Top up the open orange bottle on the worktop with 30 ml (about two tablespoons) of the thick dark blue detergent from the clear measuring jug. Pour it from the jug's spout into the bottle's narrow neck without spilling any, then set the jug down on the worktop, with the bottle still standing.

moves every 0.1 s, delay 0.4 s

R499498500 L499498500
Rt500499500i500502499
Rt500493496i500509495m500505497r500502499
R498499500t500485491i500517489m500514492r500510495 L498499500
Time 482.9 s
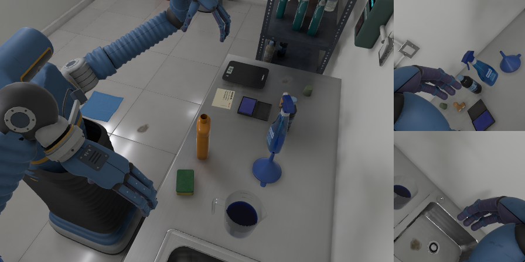C552 R463630317500600500594500465116t515473639i523611642m506611642r489611637e368652259 L507630462500600500406500535116t515527639i523389642m506389642r489389637e479665555

Rt500481487i500520486m500515489r500512492
Rt500485487i500515488m500516487r500515489
Rm500512490r500515488
Rr500512491
hold
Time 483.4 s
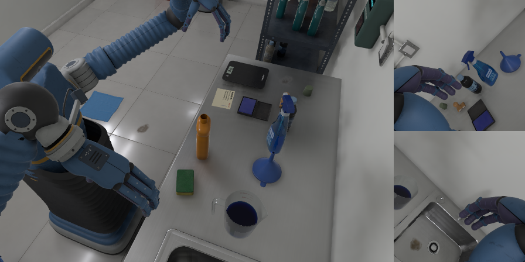C552 R463630317500600500594500465116t515462633i523623634m506620637r489618634e368652259 L507630462500600500406500535116t515527639i523389642m506389642r489389637e479665555

hold
R499499500
R503502501501499499500
R509507501503499499500
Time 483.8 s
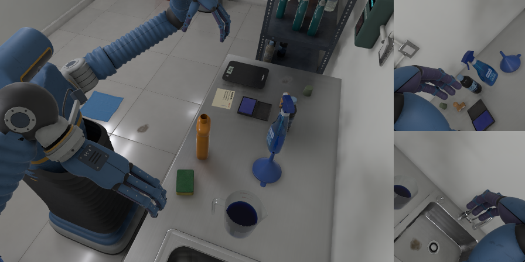C552 R463630317500600500594500465116t515451622i523634625m506634625r489634622e368652259 L507630462500600500406500535116t515527639i523389642m506389642r489389637e479665555

R516514500506498499500
R523520500508497498500e505515496
R528526501510497497500e504517495
R532531502512497496500e505522494
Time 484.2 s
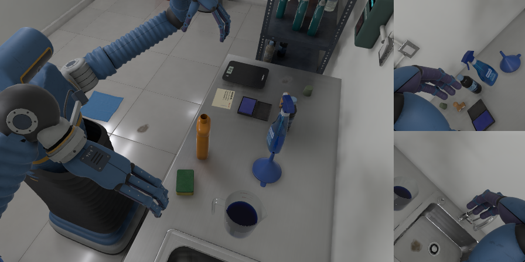C552 R465632317501600502594500466116t515451622i523635625m506635625r489636620e368653259 L507630462500600500406500535116t515527639i523389642m506389642r489389637e479665555

R536535502514496495500e507529493
R539539501516497495500e507532493
R540543501517498494500e505532493 L499498500
R539545501518499494500e504534493
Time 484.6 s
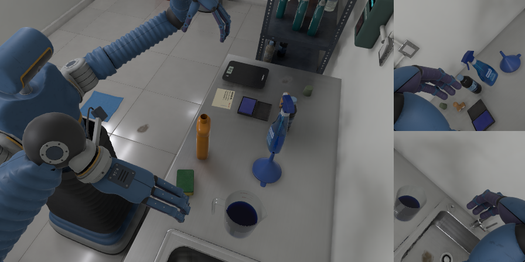C552 R475641318503599513595501469116t515451622i523635625m506635625r489636620e369658258 L508630462500600500406500535116t515527639i523389642m506389642r489389637e479665555

R538547500519499493500e503537493
R537549499520500493500e500539493
R535549497521502493500e499537494
R532547494520504493500e499538495
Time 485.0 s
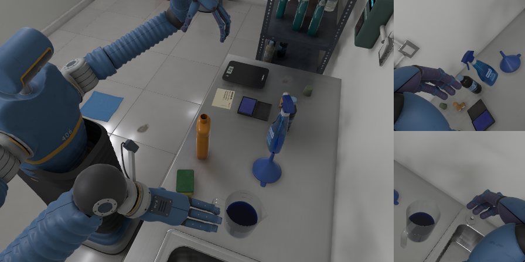C552 R495661320509592539597501474116t515451622i523635625m506635625r489636620e372673254 L508630462500600500406500535116t515527639i523389642m506389642r489389637e479665555

R528546492519504494500e498536496
R524545491518505494500e497534497
R520541491517506494500e494531497
R516538490515506494500e495528498
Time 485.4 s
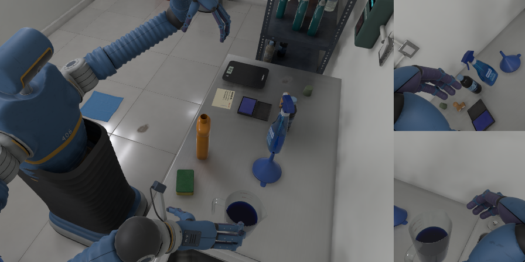C552 R511681320518576563596500473116t515451622i523635625m506635625r489636620e371688252 L508630462500600500406500535116t515527639i523389642m506389642r489389637e479665555

R513534489513506495500e497526499
R511529490511505496500e496521499
R508524491509504497500
R505518493507504498500
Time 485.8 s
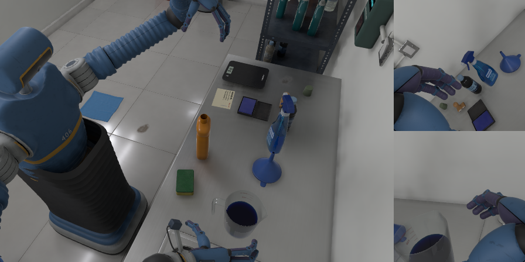C552 R520696317527559576594499466116t515451622i523635625m506635625r489636620e370698250 L507630462500600500406500535116t515527639i523389642m506389642r489389637e479665556

R502510496505503498500
R500505498
hold
hold
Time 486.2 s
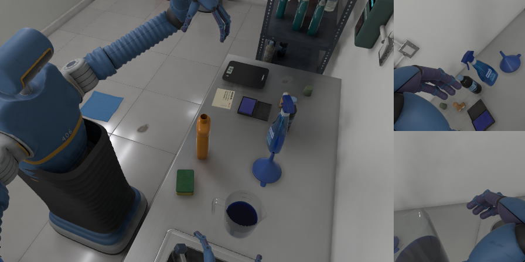C552 R525709313536544582591500460116t515451622i523635625m506635625r489636620e367708250 L508630462500600500406500535116t515527639i523389642m506389642r489389637e479665555

hold
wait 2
R498497502
R498496502
hold
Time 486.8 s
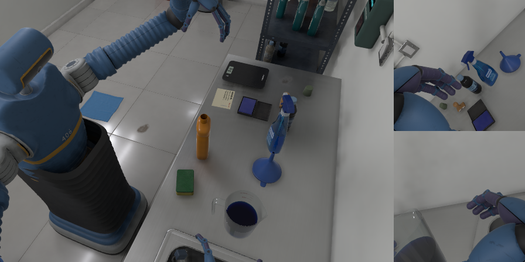C552 R526711312538542582591500458116t515451622i523635625m506635625r489636620e366709249 L507630462500600500406500535116t515527639i523389642m506389642r489389637e479665555

hold
Rr500499501
R501499504t500502503i500496503m500496503r500496504
R502501507t500506506i500493506m500493506r500492506
R503502510t500509509i500490509m500490509r500490508
R504503512t500511509i500490509m500489509r500489508
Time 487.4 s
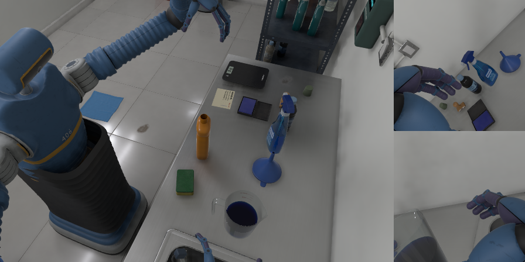C552 R525710312538542582591500458116t515451622i523635625m506635625r489636621e366709249 L507630462500600500406500535116t515527639i523389642m506389642r489389637e479665555

R506504515500499500500t500509506i500489508m500489508r500489508
R508505516t500503501i500494503m500495503r500495503e514501505
R510507517t500501500i500495503m500496503r500496502
R511509519t500499499i500498501r500498501
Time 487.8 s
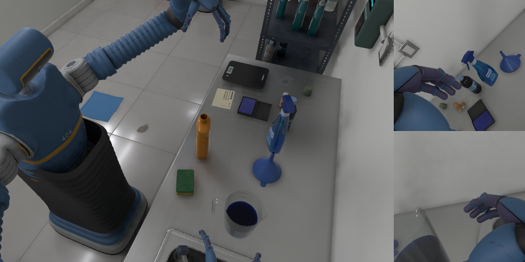C552 R527711315538542582591500459116t515458630i523626633m506627632r489627628e367709250 L507630462500600500406500535116t515527639i523389642m506389642r489389637e479665555

R511511522
R509509521500499500500t500500501m500499500
R508507521t500500501
R507504520
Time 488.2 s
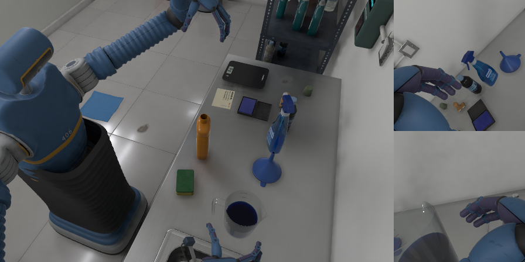C552 R531715322537542583591500459116t515464633i523618639m506618638r489618633e372709251 L507630462500600500406500535116t515527639i523389642m506389642r489389637e479665555

R506502518t500501500
R506502516
R505501513t500502500e511498505
R504500512t500501500i500499500m500499500
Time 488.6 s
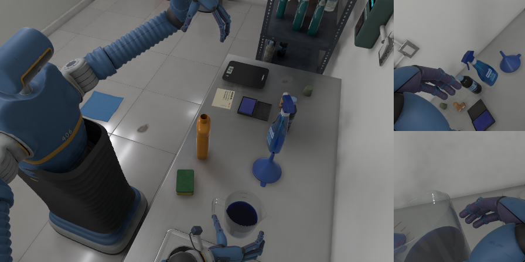C552 R535719331536542583592501460116t515464634i523616639m506617639r490617634e379710254 L508630462500600500406500535116t515527639i523389642m506389642r489389637e479665555

R502499509t500507503i500495501m500497500
R501500507t500501501i500501500m500501500
Ri500502500m500501500
R499499502
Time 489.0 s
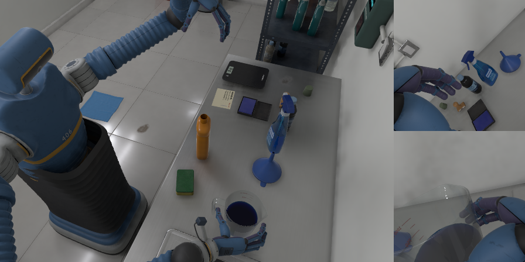C552 R538720338536542583592500460116t515466635i523616639m506616639r490617634e384709256 L508630462500600500406500535116t515527639i523389642m506389642r489388637e479665555

hold
hold
Rt500501500i500497501m500498501r500499501
Ri500494503m500495503r500495503
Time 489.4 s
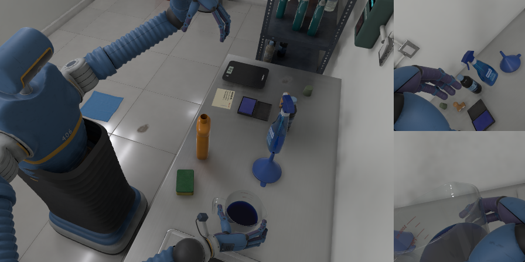C552 R539721339536542583592500460116t515467636i523617639m506616639r490617634e385710257 L508630462500600500406500535116t515527639i523389642m506389642r489389637e479665555

hold
Rt500499500i500495502m500495502r500495502
Ri500495501m500495501r500495501
Ri500499500m500495500r500495500
Rm500495500r500495500
Rt500508503i500496501m500499500r500496500
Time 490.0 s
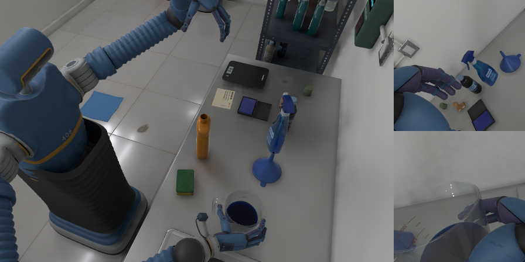C552 R539721340536542583592500460116t515468636i523612642m506612642r490613637e385710257 L508630462500600500406500535116t515527639i523389642m506389642r489389637e479665556

Rt500524508i499485502m500494500
Rt500538510i499475503m500489501
Rt500536507i499472502m500485500r500497500
Rt501535506i499465500m500477499r500491501
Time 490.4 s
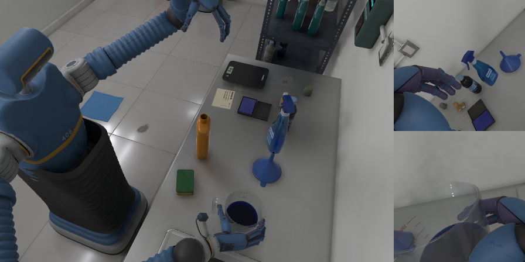C552 R539721339536542583592500460116t515466635i523611642m506608642r490606637e385710257 L508630462500600500406500535116t515527639i523389642m506389642r489388637e479665555

R499493500t501538506i499464499
R498487500
R498477500t502538506i499466500
R498468499
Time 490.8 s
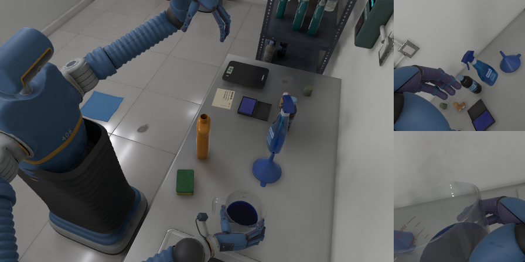C552 R539721340536542583592500460111t514482641i523609642m506608642r490606637e385710257 L507630462500600500406500535116t515527639i523389642m506389642r489389637e479665555

R498459498t505539506
R496456499500499500500
R491454504500496500500e505485502
R485455510500494501500e502485501
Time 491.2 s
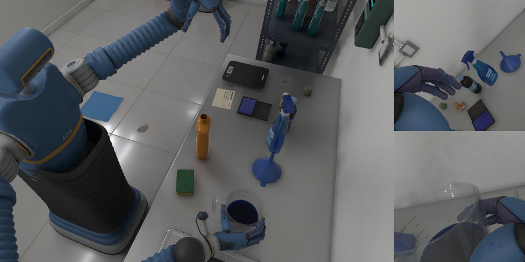C552 R539718340536542583592501460113t512479641i523608642m506607642r489605638e385708257 L508630462500600500406500535116t515527639i523389642m506389642r489389637e479665555

R475465519500491503500t502536506m500476499e502491501
R466477527500487505500e500498500
R463487531499485506500
R462489532499485506500t502536506i499464500
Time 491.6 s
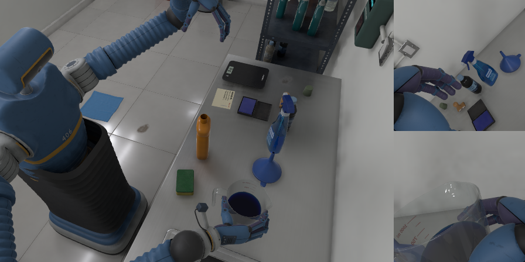C552 R537698340533542585593501464112t515481641i523609641m506608642r489605638e386700257 L508630462500600500406500535116t515527639i523389642m506389642r489388637e479665556

R463491533499485506500i499463500
R464492534500484506500
R465492534500484506500e510503505
R464492534499484506500t502535506i499465500e510501505
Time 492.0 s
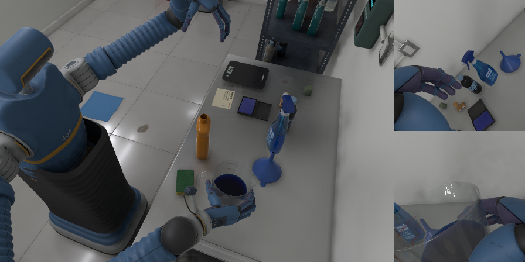C552 R522690352514545588598508481114t514479641i523608641m506607642r489605638e385699257 L508630462500600500406500535116t515527639i523389642m506389642r489389637e479665556

R463491534499484506500e512501506
R462492535499485506500t502534506i499464500r500491501e515502508
R463492533499485506500e513501507
R463491532500486506500e514500508
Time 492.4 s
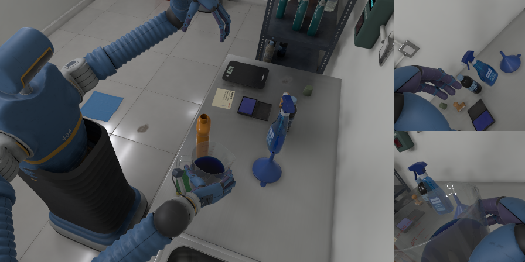C552 R508688365493545589599515500113t514480641i522608641m506607642r489605638e387700258 L508630462500600500406500535116t515527639i523389642m506389642r489389637e479665556

R466491528500487505500e514501508
R470493524499489505500e514503508
R475493520499491504500e512501507
R479494518500492503500e510500506
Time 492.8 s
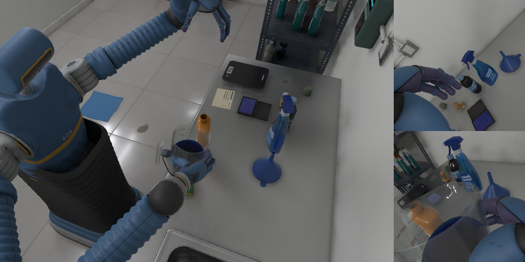C552 R489685381467544583594525524113t514480641i522608641m505607642r489605638e392698260 L508630462500600500406500535116t515527639i523389642m506389642r489389637e479665556

R485496513500494502500
R490496508500496501500
R494497503500498501500
Ri499463500m500476499r501491501
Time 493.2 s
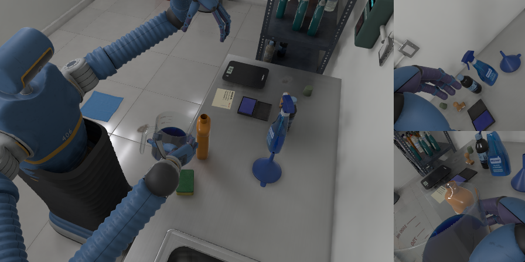C552 R476683391452542577588531537113t514480641i522608641m505607642r489605638e397698263 L508630462500600500406500535116t515527639i523389642m506389642r489389637e479665555

hold
hold
hold
hold
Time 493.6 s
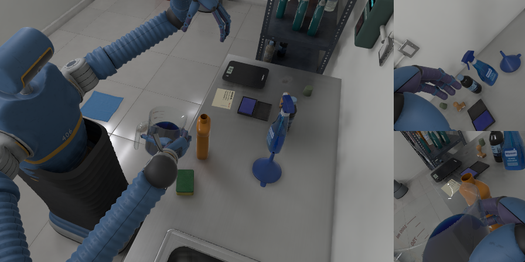C552 R473683394448541575585532542113t514480641i522608641m505607642r489605638e398698264 L508630462500600500406500535116t515527639i523389642m506389642r489389637e479665555

R498497498
hold
hold
hold
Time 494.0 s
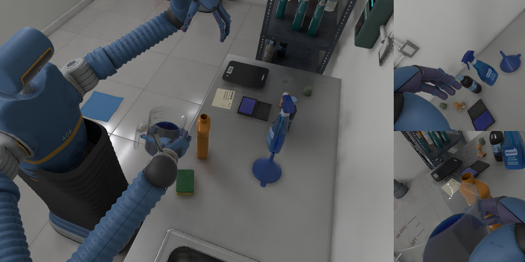C552 R473683394448541575585533542113t514480641i522608641m505607642r489605638e398698264 L508630462500600500406500535116t515527639i523389642m506389642r489389637e479665555

R501497501499500501500
R503496502498500502500
R505495503498500503500
R506494503497500505500
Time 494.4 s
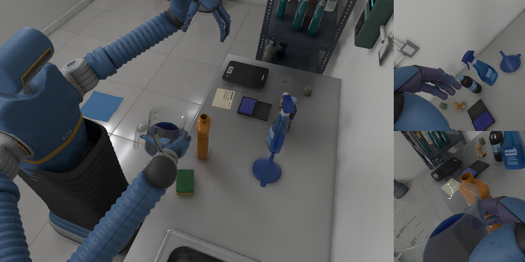C552 R473683394448541575585533542113t514480641i522608641m505607642r489605638e398698264 L508630462500600500406500535116t515527639i523389642m506389642r489389637e479665555

R508493505496500506500
R509493506495501506500
R511494507495501507500t501535506i499462500m500477499r501492501
R511493507495500508500
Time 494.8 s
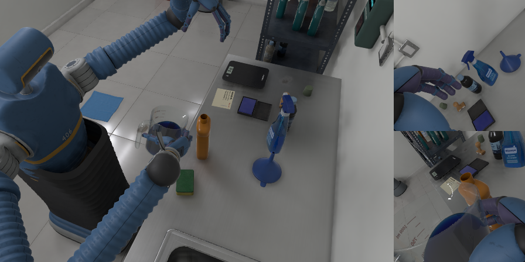C552 R475682395446541574584537541113t514480641i522608641m505607642r489605638e401696266 L508630462500600500406500535116t515527639i523389642m506389642r489389637e479665555

R511494506495500507500
R510494505496500506500
R507494504497500505500e512490511
R505494504497500505500
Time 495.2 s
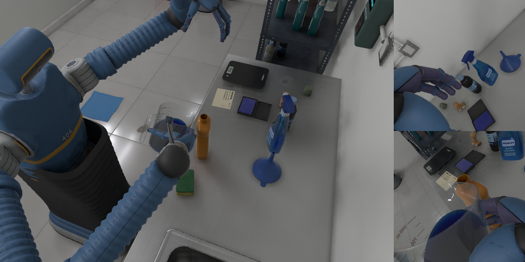C552 R479680398442540571579548537113t514480641i522608641m505607642r489605638e408691271 L508630462500600500406500535116t515527639i523389642m506389642r489389637e479665555

R504494503497501503500
R503495502498500502500
R501496501499500501500
hold
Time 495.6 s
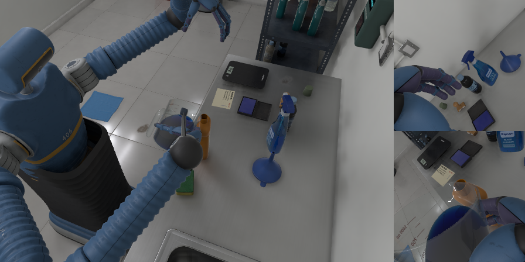C552 R483679400438538569574557535113t513480641i522608641m505607642r489605638e413686275 L508630462500600500406500535116t515527639i523389642m506389642r489389637e479665555

R498497499
hold
hold
hold
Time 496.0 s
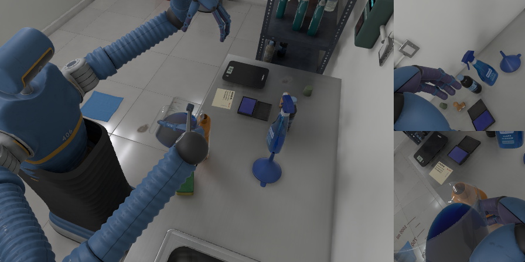C552 R485678401437537568572561533113t513480641i522608641m505607642r489605638e414685277 L508630462500600500406500535116t515527639i523389642m506389642r489389637e479665555

R499497499500500501500
R500497500499500501500t503535506
R500496500498500502500
R501496500498500503500
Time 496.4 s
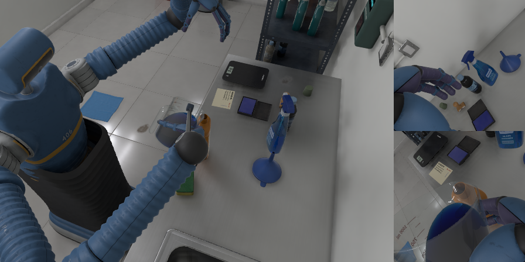C552 R485679401438538569573560533113t513480641i522608641m505607642r489605638e414685277 L508630462500600500406500535116t515527639i523389642m506389642r489389637e479665555

R501496500497500504500
R502496500497500505500
R502496500497500505500
R502497500496499505500
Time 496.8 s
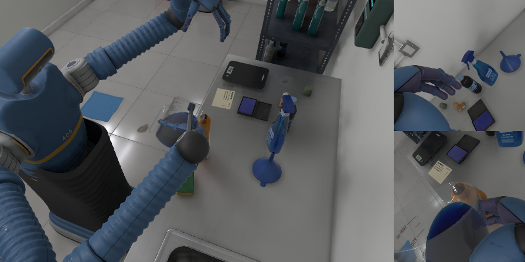C552 R485678401437537568571562532113t514480641i522608641m505607642r489605638e415684278 L508630462500600500406500535116t515527639i523389642m506389642r489389637e479665555

R501496500496499505500
R499495500497500505500
R498495500497500504500
R499495499497500503500
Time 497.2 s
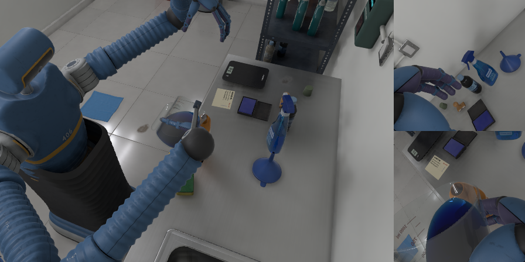C552 R486678401434535567567568530113t514480641i522608641m505607642r489605638e417682280 L508630462500600500406500535116t515527639i523389642m506389642r489389637e479665555

R499495500498500503500
R499496500
R499496499
hold
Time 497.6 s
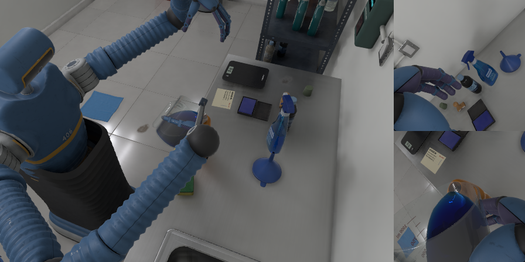C552 R487677402431533564561575526113t514480641i522608641m505607642r489605638e419679283 L508630462500600500406500535116t515527639i523389642m506389642r489389637e479665555

hold
hold
hold
hold
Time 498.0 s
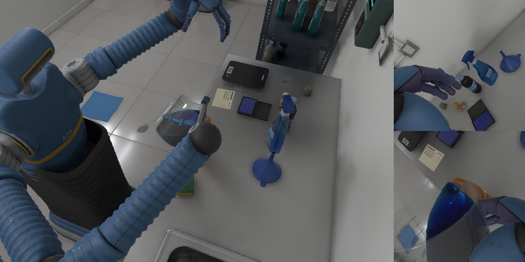C552 R487676402431533564559576525113t514480641i522608641m505607642r489605638e420679283 L508630462500600500406500535116t515527639i523389642m506389642r489389637e479665555

hold
hold
R499496499
hold
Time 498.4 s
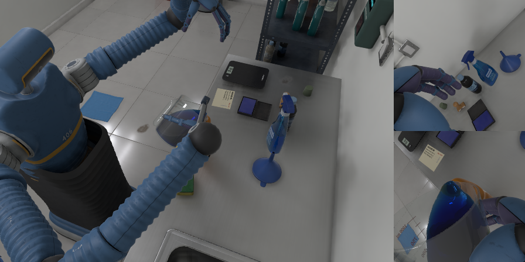C552 R487676402431533564559576525113t514480641i522608641m505607642r489605638e420679283 L508630462500600500406500535116t515527639i523389642m506389642r489389637e479665555

R498496499
R498497499499500501500
hold
R499497500500500500500
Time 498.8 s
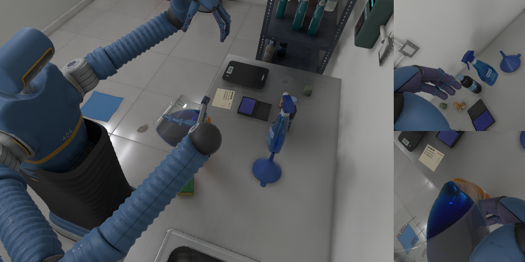C552 R487676402431533564559576525113t514480641i522608641m505607642r489605638e420679284 L508630462500600500406500535116t515527639i523389642m506389642r489388637e479665555

hold
hold
R498497499
hold
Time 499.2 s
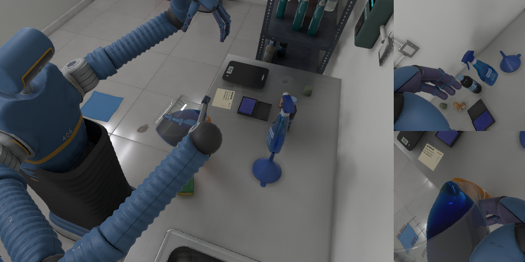C552 R487676402430532564558577525113t514480641i522608641m505607642r489605638e420678284 L508630462500600500406500535116t515527639i523389642m506389642r489389637e479665555

hold
hold
hold
hold
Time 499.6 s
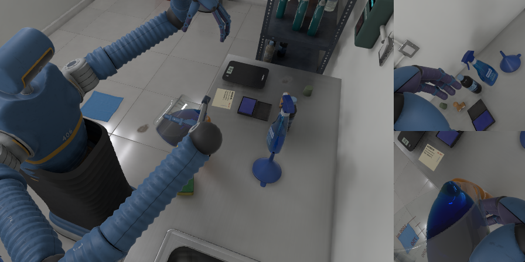C552 R487676402430532564559577525113t514480641i522608641m505607642r489605638e420679284 L508630462500600500406500535116t515527639i523389642m506389642r489389637e479665555

hold
hold
hold
hold
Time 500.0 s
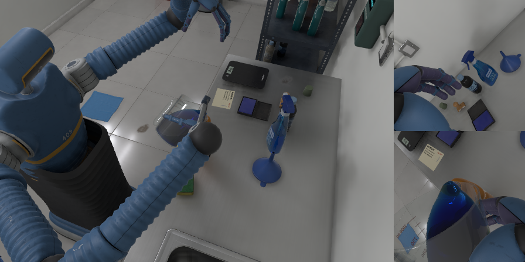C552 R487676402430532564559577525113t514480641i522608641m505607642r489605638e420679284 L508630462500600500406500535116t515527639i523389642m506389642r489389637e479665555

hold
hold
hold
hold
